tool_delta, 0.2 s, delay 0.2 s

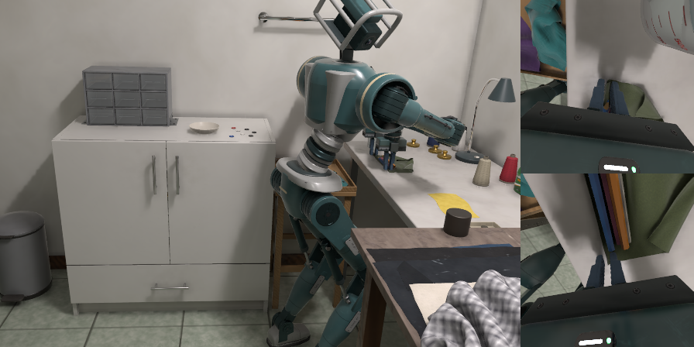R 546 635 1834, 0 100 -1, 100 0 7, 12. L 532 636 2029, 0 100 0, 100 0 6, 12. Base. Camera 1416, 1 35 94, 100 -4 0

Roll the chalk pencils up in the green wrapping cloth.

R500502478500500504500 L501501474500500500503 B500500500
